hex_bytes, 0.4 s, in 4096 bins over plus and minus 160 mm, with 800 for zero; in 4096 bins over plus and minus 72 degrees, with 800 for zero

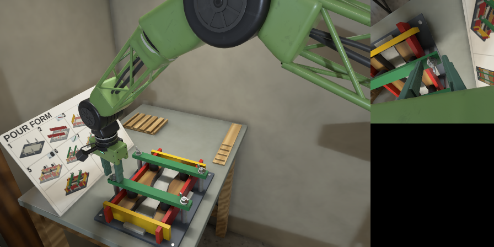R -229 562 612, 0 100 0, -83 0 56, 44. Base. Camera 663, 0 51 86, 100 0 0

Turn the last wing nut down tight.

801800808800800800F6A800800800
